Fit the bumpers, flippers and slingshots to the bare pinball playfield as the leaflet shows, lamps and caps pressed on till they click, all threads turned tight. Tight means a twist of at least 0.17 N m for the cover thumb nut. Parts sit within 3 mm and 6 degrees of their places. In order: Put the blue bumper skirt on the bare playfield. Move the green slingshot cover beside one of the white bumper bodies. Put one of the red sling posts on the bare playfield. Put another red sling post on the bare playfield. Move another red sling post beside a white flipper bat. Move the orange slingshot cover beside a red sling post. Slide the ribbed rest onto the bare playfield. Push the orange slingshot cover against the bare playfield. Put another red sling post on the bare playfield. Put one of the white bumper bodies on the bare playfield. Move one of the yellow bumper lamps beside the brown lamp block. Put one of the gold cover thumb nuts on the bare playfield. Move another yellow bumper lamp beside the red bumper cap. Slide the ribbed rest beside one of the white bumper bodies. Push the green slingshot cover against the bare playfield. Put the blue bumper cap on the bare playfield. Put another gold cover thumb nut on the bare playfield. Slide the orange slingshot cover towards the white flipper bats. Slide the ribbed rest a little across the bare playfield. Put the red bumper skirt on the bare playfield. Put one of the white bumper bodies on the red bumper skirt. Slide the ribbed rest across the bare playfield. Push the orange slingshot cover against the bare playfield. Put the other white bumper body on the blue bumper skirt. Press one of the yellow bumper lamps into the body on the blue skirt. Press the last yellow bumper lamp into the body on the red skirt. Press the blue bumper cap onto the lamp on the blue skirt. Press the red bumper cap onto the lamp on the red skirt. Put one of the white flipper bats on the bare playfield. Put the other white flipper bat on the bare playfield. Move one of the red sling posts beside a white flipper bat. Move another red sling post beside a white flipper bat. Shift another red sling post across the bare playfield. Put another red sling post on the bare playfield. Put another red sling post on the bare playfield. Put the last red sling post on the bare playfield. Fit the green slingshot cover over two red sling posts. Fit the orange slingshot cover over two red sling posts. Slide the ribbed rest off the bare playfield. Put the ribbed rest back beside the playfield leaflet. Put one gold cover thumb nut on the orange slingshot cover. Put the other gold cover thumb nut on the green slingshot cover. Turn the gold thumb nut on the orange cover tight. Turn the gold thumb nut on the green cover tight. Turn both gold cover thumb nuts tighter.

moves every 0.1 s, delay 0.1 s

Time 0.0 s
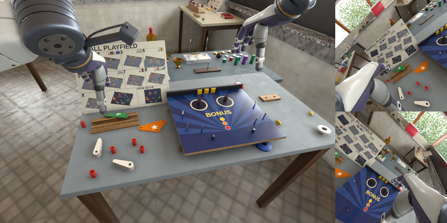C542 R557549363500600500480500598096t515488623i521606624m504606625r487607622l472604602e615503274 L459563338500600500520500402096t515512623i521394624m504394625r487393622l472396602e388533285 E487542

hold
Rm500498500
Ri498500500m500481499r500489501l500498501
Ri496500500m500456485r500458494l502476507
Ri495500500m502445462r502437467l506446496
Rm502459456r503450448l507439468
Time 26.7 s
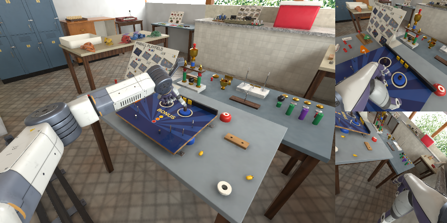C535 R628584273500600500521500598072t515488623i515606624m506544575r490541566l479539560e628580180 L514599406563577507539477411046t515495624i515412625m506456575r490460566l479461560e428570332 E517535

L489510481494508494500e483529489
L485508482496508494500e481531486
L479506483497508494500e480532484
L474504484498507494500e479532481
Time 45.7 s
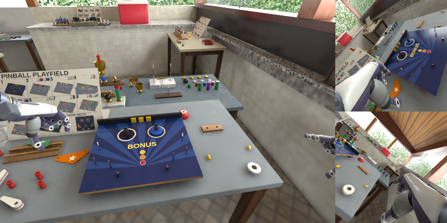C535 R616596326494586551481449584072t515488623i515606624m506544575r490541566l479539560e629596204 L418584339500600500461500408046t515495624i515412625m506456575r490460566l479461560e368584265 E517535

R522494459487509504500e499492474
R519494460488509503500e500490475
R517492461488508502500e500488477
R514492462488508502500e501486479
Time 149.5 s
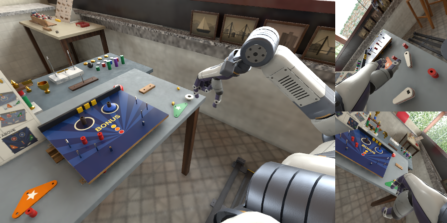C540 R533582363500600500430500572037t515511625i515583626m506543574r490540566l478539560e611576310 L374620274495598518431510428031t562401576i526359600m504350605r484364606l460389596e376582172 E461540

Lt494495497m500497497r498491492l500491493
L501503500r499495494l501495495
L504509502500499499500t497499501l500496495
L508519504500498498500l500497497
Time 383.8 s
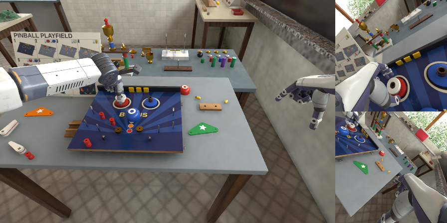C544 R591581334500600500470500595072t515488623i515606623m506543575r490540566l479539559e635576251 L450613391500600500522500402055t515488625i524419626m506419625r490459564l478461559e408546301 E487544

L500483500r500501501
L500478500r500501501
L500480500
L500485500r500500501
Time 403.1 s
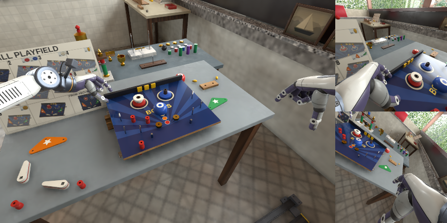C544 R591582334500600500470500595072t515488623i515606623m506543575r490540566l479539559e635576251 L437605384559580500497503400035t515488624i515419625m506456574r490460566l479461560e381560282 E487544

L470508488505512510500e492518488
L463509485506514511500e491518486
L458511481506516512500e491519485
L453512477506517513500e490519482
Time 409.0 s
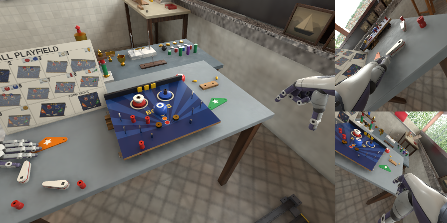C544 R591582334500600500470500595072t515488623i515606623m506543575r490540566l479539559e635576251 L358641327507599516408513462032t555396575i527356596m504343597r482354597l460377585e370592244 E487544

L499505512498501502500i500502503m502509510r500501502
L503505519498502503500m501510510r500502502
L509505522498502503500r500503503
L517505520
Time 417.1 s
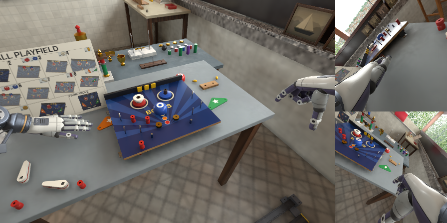C544 R591582334500600500470500595072t515488623i515606623m506543575r490540566l479539559e635576251 L401633349511598516408516464030t555396575i526356596m505347602r483359602l460377585e379599257 E487544

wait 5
L504504499500498500500
L509508498500494500500
L515512497500490500500
L518514496500489500500
L514516497500492500500
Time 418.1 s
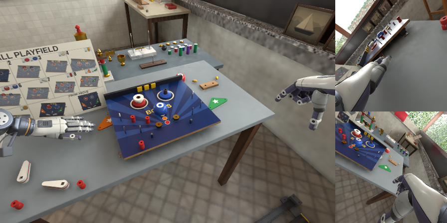C544 R591582334500600500470500595072t515488623i515606623m506543575r490540566l479539559e635576251 L405636349509598516412515456030t555396575i526356596m504347602r483359602l460377585e379602252 E487544

L507516498
L501513499500499501500
L498510498499500502500
L497507498498500502500m500502502
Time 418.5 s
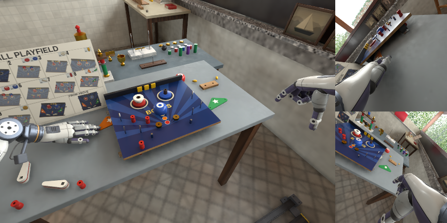C544 R591582334500600500470500595072t515488623i515606623m506543575r490540566l479539559e635576251 L408641348508598517414515451032t555396575i526356596m504343598r483358601l460377585e380604250 E487544

L498506498498500502500m501504505r499497496
Li501501502
Lr499497496
Lm501506507
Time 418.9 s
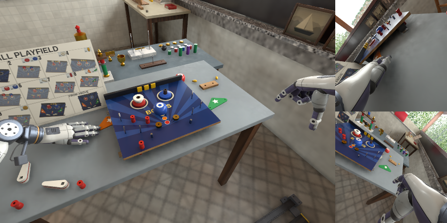C544 R591582334500600500470500595072t515488623i515606623m506543575r490540566l479539559e635576251 L407641348508598517414515451033t555396575i526355595m504342596r483357600l460377585e380604250 E487544

Li501501502m501506508r499497496
L504505503498502502500i501502503m502507509r500497495
L511505508498503502500i501502502m502508509r500497495
L521507513499504500500i501502502m502508509r500498497
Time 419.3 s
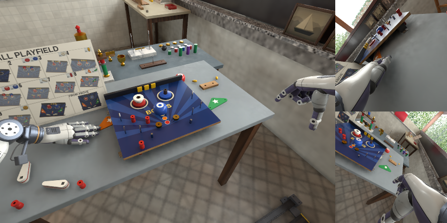C544 R591581334500600500470500595072t515488623i515606623m506543575r490540566l479539559e635576251 L409641349509598517414516452032t555396575i527356596m504343598r482356599l460377585e381605252 E487544

L527510517499505498500m502508509r500499498
L531512518499506496500m502509510
L532513519499506495500i500502501m502510510
L532515518499505492500m501510511r500498497
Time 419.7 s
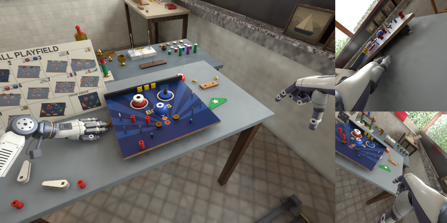C544 R591582334500600500470500595072t515488623i515606623m506543575r490540566l479539559e635576251 L422643357520596518413526459030t555396575i527357597m505345599r483357600l460377585e388608260 E487544

L531517516499505490500
L531517514499504488500i499503502m501510510r500498496
L532516513497502488500i499502502m501511511r500497496
L531513512496501490500r500497495e520504516
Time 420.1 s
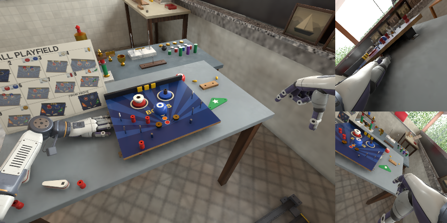C544 R591581334500600500470500595072t515488623i515606623m506543575r490540566l479539559e635576251 L433647361537591518417541462029t555396575i527359598m505346601r483357600l460377585e397611266 E487544

L530510511497501493500i500500501m501511511r499498495e517502515
L526508510498501497500m500511511
L520506508i500501501m499510511
L513506505i500498499r500500501
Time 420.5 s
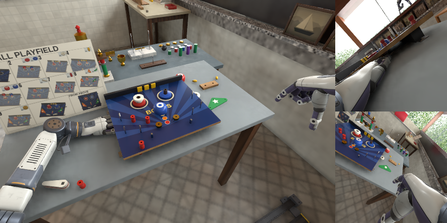C544 R591581334500600500470500595072t515488623i515606623m506543575r490540566l479539559e635576251 L442648365545588517421548462028t555396575i526359599m506347602r482355595l460377585e403612271 E487544

Lr500500502
hold
Lm499510510
Lm499510510
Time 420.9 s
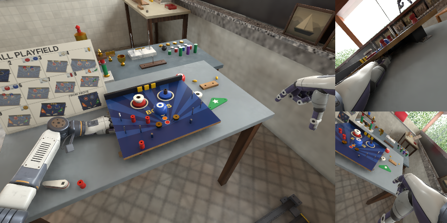C544 R591581334500600500470500595072t515488623i515606623m506543575r490540566l479539559e635576251 L444648366545588517421548462030t555396575i527356597m505347602r482355597l460377585e404612271 E487544

Li500500499
L498506498m498510510
L492506495
L481504491498500506500
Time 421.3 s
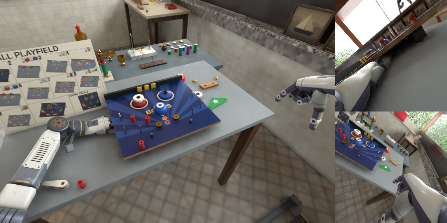C544 R591582334500600500470500595072t515488623i515606623m506543575r490540566l479539559e635576251 L442648364545588517421548462030t555396575i527357596m504346601r482355597l460377585e403612271 E487544

L469502487499500511500m499510510
L461499485499501516500
L459496485499501519500m500511511
L459494485498501520500i500500501
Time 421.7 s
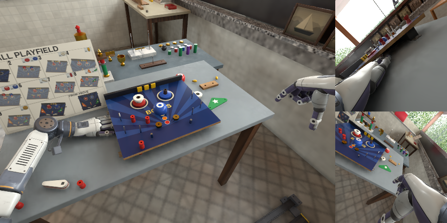C544 R591581334500600500470500595072t515488623i515606623m506543575r490540566l479539559e635576251 L428645360528594518413532463031t555396575i527356596m503344599r482355597l460377585e394610266 E487544

L458494484497501518500i500501502m501513513
L457496482496501515500i500501502m501514514
L456498481496501512500i501500500m502514514
L455501480497501510500i500500499m502515514
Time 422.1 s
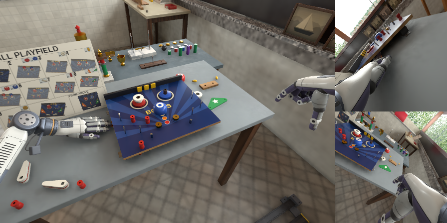C544 R591582334499600500470500595072t515488623i515606623m506543575r490540566l479539559e635576251 L413641354514598517409519464031t555396575i527356596m503345599r482355597l460377585e385604261 E487544

L454503479497501507500i500499499m503515515e481487484
L455505479497501505500i500500499e482487484
L454505479497500505500m503515515
L459506481497500505500i500500499
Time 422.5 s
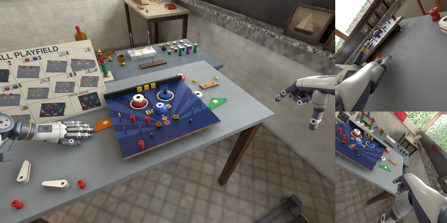C544 R591582334499600500470500595072t515488623i515606623m506543575r490540566l479539559e635576251 L394640346509598517408515464030t555396575i527357597m504345600r482355597l460377585e378600254 E487544

L468505485i500499500m503516516
L481504491m502516515
L493499496498501501500i500501501m502517516
L499494499499500501500m502517515
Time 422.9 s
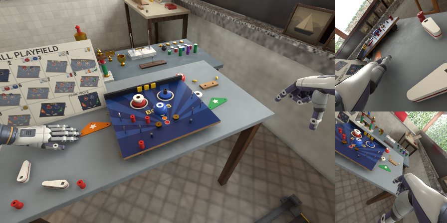C544 R591581334500600500470500595072t515488623i515606623m506543575r490540566l479539559e635576251 L389639343510598516408516465028t555396575i527357597m504350605r482355597l460377585e376598252 E487544

L500489500499500501500
L498485500m502512510
L497482499m501508506
L497481499m500501501
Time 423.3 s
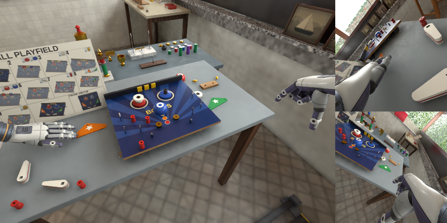C544 R591581334500600500470500595072t515488623i515606623m506543575r490540566l479539559e635576251 L389634343509598516408515464022t555396575i527357597m506363616r482355597l460377585e375596251 E487544

L498483499m498489491
L498482499m498487489
L496475498m499490491
L496472498m500493493
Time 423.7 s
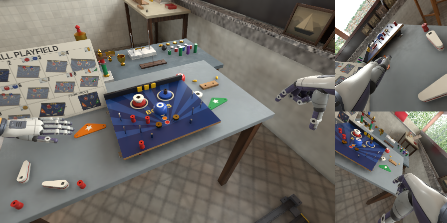C544 R591581334500600500470500595072t515488623i515606623m506543575r490540566l479539559e635576251 L387626343509598516408514464028t555396575i527357597m505351606r482355597l460377585e373593251 E487544

L497477498m500496496
L499487500
L499495500
hold
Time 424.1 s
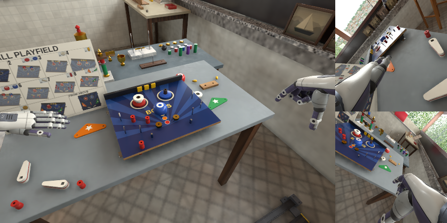C544 R591581334500600500470500595072t515488623i515606623m506543575r490540566l479539559e635576251 L387620342509598515408514464029t555396575i527357597m505347602r482355597l460377585e372591252 E487544

hold
L500500500l500498498
Lt507505502i498503503m500504504r500501501
Lt522527516i495513513m499530519r501516513l500502502
Lt518557535i491523520m499582516r503561523l504533519
Lt488582545i491530521m501600476r507595495l514571509
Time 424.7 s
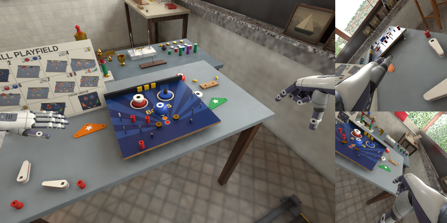C544 R591581334500600500470500595072t515488623i515606623m506543575r490540566l479539559e635576251 L387620342509598515408514464030t570411584i523365605m504367617r483365607l460379588e372591252 E487544

Lt442590533i494522513m503572455r507582455l518577475
Lt447560516i497515507m502527461r503542449l510548458
Lt463532500i499507503r501508471
Lt488512497m500501494r501500492l504501490
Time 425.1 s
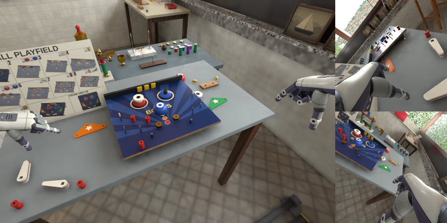C544 R591581334500600500470500595072t515488623i515606623m506543575r490540566l479539559e635576251 L387620342509598515408514464067t522507625i515394623m506457579r490460569l477461565e372591252 E487544

Lt493506498m500500496r500500497l502500495
hold
L500500499l500499497
L499500497499498500500
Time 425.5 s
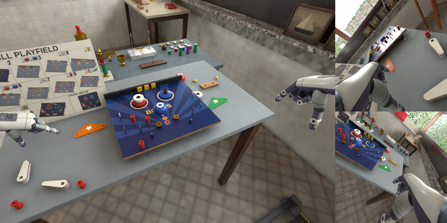C544 R591581334500600500470500595072t515488623i515606623m506543575r490540566l479539559e635576251 L387620342509598515408514464072t515513623i515394624m506457575r490460566l479461560e372591252 E487544

L498499494498496499500
L496498489497494498500e499504489
L494496485496491497500e499507485
L492495480495489497500e499509480
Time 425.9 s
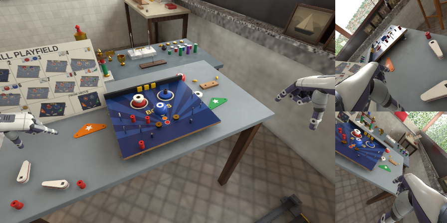C544 R591582334500600500470500595072t515488623i515606623m506543575r490540566l479539559e635576251 L385619338510599513411514457073t515513623i515394624m506457575r490460566l478461559e371593248 E487544

L490493476495486497500e497509475
L488491472494484496500e497508471
L487488469493481496500e498507468
L485486466492480497500e498505466
